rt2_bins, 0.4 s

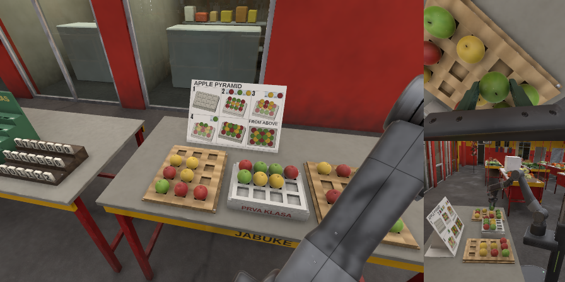R 613 -196 58, 4 19 -98, -37 -91 -19, 55. Base. Camera -95 47 627, 67 46 -59, 56 -83 0

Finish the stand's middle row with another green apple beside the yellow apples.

0 103 186 162 120 129 128 135 128 128 128
